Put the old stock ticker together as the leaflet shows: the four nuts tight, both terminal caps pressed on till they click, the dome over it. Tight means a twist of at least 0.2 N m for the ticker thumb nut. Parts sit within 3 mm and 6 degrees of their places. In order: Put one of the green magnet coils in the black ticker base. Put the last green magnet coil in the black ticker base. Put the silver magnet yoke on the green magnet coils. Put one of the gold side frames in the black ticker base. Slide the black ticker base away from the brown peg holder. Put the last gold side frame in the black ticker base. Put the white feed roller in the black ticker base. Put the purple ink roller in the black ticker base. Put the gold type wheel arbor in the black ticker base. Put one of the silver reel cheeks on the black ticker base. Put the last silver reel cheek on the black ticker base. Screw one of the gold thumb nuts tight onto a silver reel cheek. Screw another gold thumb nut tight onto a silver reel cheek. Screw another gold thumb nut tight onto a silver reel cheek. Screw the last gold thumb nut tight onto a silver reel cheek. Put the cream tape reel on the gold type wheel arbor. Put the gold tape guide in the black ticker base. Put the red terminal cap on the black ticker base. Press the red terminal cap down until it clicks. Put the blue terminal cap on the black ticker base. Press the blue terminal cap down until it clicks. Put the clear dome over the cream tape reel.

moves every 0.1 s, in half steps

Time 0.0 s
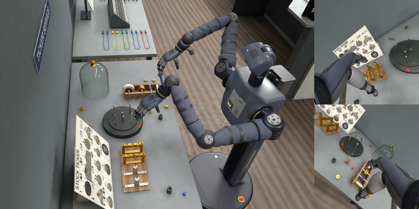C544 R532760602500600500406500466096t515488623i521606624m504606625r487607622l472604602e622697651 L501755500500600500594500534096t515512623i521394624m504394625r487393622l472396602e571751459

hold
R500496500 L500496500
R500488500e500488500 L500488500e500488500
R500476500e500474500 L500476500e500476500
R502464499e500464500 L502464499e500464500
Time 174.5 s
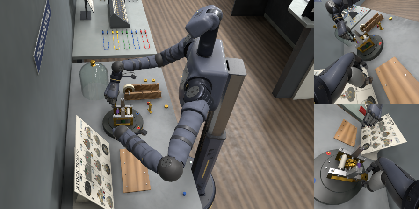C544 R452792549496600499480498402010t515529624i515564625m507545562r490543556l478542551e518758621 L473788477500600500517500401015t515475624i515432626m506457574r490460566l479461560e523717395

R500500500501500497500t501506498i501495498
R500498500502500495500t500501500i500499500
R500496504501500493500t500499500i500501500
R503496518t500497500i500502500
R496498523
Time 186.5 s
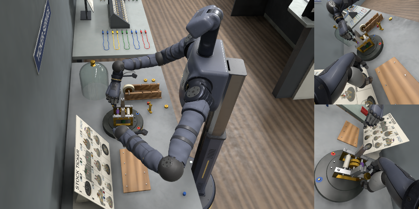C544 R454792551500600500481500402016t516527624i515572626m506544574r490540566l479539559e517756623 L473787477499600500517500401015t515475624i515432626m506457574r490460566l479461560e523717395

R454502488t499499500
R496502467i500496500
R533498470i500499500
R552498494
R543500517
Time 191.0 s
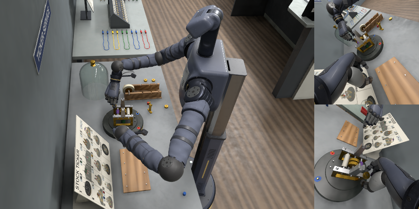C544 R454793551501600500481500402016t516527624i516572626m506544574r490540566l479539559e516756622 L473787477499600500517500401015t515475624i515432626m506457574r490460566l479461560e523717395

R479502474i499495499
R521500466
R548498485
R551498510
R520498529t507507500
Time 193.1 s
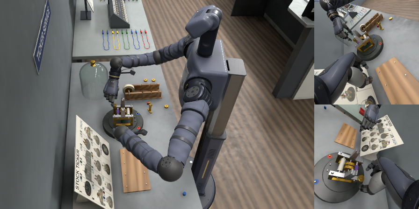C544 R453785550500600500480500402033t515514625i515580626m506544575r490540566l479539559e514754622 L473788477500600500517500401015t515475624i515432626m506457574r490460566l479461560e523717395

Rt500480500i505521500m499528543
Rt500479498i504519498m500552543
Rt500484498i505513498m501551526
Ri504505498m501536507
Rm501517500
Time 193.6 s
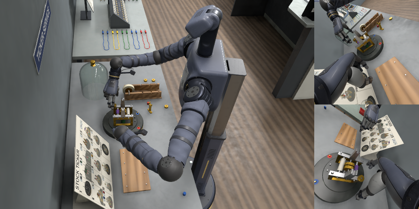C544 R453785549500600500480500402093t515490623i521602626m506595625r490540566l479539559e514754622 L473788477500600500517500401015t515475624i515432626m506457574r490460566l479461560e523717395

hold
Rm500503500
Rt500503501i501502499m500499500
R500500500500498500500t500514501i501494499m500490500
R500500500498494501500t500516501i500491499m500488500
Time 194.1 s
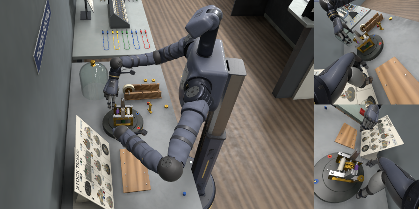C544 R453785549500600500482500402087t515496625i524597626m506600625r490540566l479539559e514754622 L473788477500600500517500401015t515475624i515432626m506457574r490460566l479461560e523717395

R500498500498492501500t500513500i500492499m500488500
R500498500498492501500t500511500i500490500m500488500
R501500502498492501500t500513500i500487500m500488500
R501500502497492499500t500514500i500488500m500488500
R501500502497492499500t500511500i500489500m500488500
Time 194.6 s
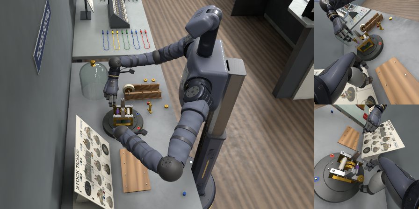C544 R453785550500600498489498401048t515517624i524579625m506581625r490540566l479539559e513753622 L473787477500600500517500401015t515475624i515432626m506457574r490460566l479461560e523717395

R502500499498492501500t500508500m500488500
R502500499498490501500t500502500i500495500m500495500
R500500500498490501500t500502500i500496500m500496500
R501500502496492500500t500502500
R503500501496492500500t501510498i500494499m500494499r500500498l500500498
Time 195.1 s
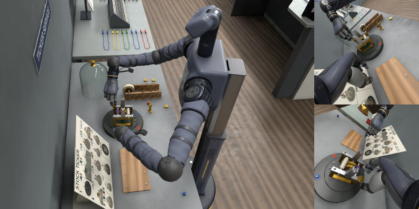C544 R453785550500600495498495400034t515523624i524571625m506571625r490540566l479539559e512753621 L473788477500600500517500401015t515475624i515432626m506457574r490460566l479461560e523717395

R501502502498492501500t500503500i500498500m500498500r500500501l500499500
R500500500498492501500t500498500i500501500m500501500r500500501l500500501
R502504499497492499500l500500501
R502508499497492499500i500501500
R501514502500494500500t500499500
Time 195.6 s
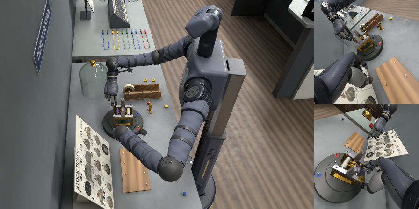C544 R453786549500600493505493400033t515523624i524571625m506571625r490540566l478539560e512753621 L473788477500600500517500401015t515475624i515432626m506457574r490460566l479461560e523717395

R501520502
R500522500
R500520500
R500516500
R500512500
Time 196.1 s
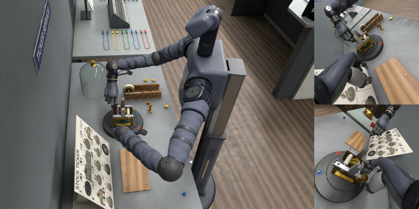C544 R453792550500600493506493400033t515523624i524571625m506571625r490540566l478539560e513754620 L473788477500600500517500401015t515475624i515432626m506457574r490460566l479461560e523717395

R500506500
R500502500
hold
Rt500509500i500491500m500491500
Rt500511500i500488500m500489500
Rt500511500i500488500m500488500
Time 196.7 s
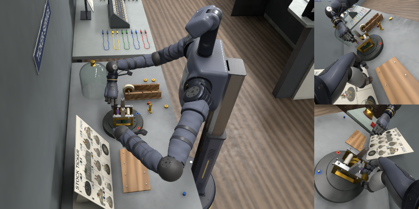C544 R453792550500600493506493400021t515528624i524564626m506565625r490540566l478539560e513755620 L473788477500600500517500401015t515475624i515432626m506457574r490460566l479461560e523717395

Rt500502499i500500499m500500499
Rt502515494i499496497m500495496r500501498l500500498
Rt503527489i498491495m499490493r500500497l501500497
Rt503530488i498488496m499487494r500500497
Rt503525490r500500497l501501497
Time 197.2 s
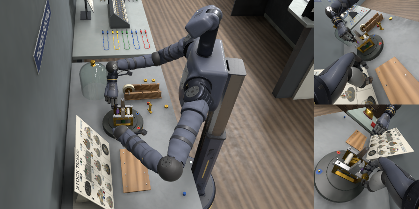C544 R453793550500600493506493400017t515531623i524562624m505564624r490540564l479539557e513755620 L473788478500600500517500401015t515475624i515432626m506457574r490460566l479461560e523717395

Rt503527490i498487496m500486495r500500497
Rt503528488m500485494r500500497l500500498
R499498498500508500500r500500497l500500498 L500500500
R499498498499524498500t503529488m500486494l500500498
R499498498499532498500r500501497l500501498
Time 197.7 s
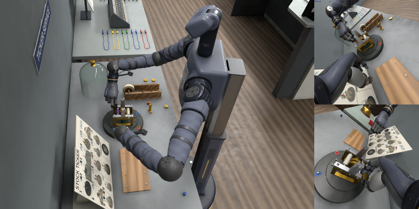C544 R453792550501600493501493400016t515531624i524561625m506563625r490540560l479540554e515755621 L473788478500600500517500401015t515475624i515432626m506457574r490460566l479461560e523717395

R497498497499534498500
R495498498499536498500
R493498499499536498500t505529488i497490496m499485493r500501499l500501499
R493498499500536500500
R491498499500536500500
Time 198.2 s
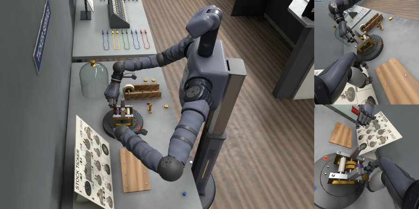C544 R453792549501600493466494406015t514531624i524559624m506563625r490542557l478542552e521758623 L473787478499600500517500401015t515475624i515432626m506457574r490460566l479461560e523717395

R490498502499538498500t506529488r499501499
R490498502499538498500
R490498502500528500500
hold
hold
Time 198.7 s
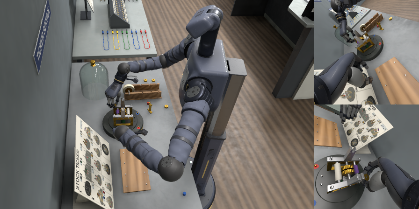C544 R453793549501600492444494417015t513531624i523559624m506563625r490542556l478542551e525761623 L473787478499600500517500401015t515475624i515432626m506457574r490460566l479461560e523717395

Rt506528489i498491497m499486494
Rt503514496i499496499m500493498
R493498503501498502500t500499500i500501500m500501500
R493498505501480502500t500499500i500502500m500502500
R493500505501458504500t500498500i500503500m500503500
R495502504502436506500t499498500i500503500m500504500
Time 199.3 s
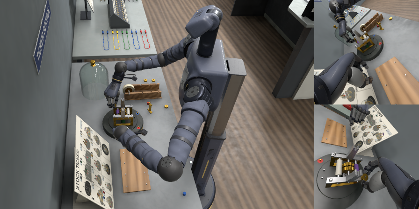C544 R452792549500600493464494407022t514527624i524563625m507566625r490542556l478542551e522759623 L473787477500600500517500401015t515475624i515432626m506457574r490460566l479461560e523717395

R499500503500422506500t499495500i500506500m500505500r500499502l500499502e452478483
R503500501499434503500t500495500i500507500r501497503l501498503
R504500500499458503500t501497500i500507500r500499506l501498506
R504500500501480502500i500503500r500499504
Rt501500500m500501500l500500503
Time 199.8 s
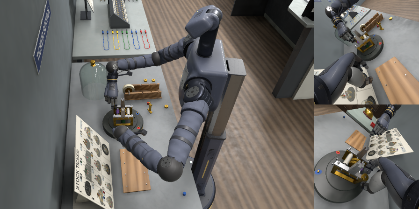C544 R453792549500600493506493400033t514523624i524571625m507570625r490540562l479539557e513755620 L473788477500600500517500401015t515475624i515432626m506457574r490460566l479461560e523717395

Rr500500502l500500502
Rt501504500i500498500m500496500r500500504l500500502
Rt501511500i500490500m500489500
Rt500511500m500488500
Rt500510500i500490500m500495500
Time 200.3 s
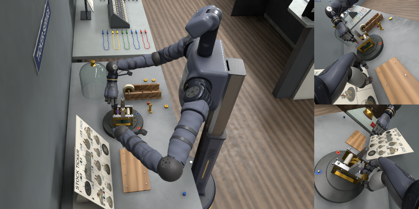C544 R453792550500600493506493400019t515529625i524562625m507564626r490540566l478539559e513755620 L473788477500600500517500401015t515475624i515432626m506457574r490460566l479461560e523717395

Rt500504498i500501500m499498498
Rt502517494i499497498m499492495r500500497l501500498
Rt503528488i498492496m499486493
Rt503529488i498489496m499484493r500500497l501500497
Rt503529488i498488496m499482493r500500497
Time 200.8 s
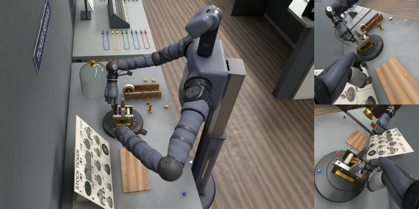C544 R453793550500600493506493400016t515532624i523561624m506564625r490540563l479540557e513755620 L473787478500600500517500401015t515475624i515432626m506457574r490460566l479461560e523717395

Rl501500498
R499498498500502500500m500482492r500500497l500500498
R497498499499514498500r500500497l500500498
R497498499499528498500
R497498499499534498500t503530487i498490496r500501497l500501498
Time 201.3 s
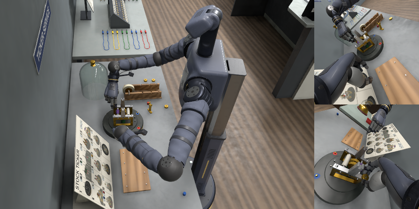C544 R453792550501600493496493400016t514531624i523560624m507564625r490540559l479540554e515756621 L473787478500600500517500401015t515475624i515432626m506457574r490460566l479461560e523717395

R496498500499536498500
R496498500499536498500
R493498499499536498500t508530488r500501499l500501498
R491498499499538498500
R492498501500538500500t510530487i499492497r500501499l500501499
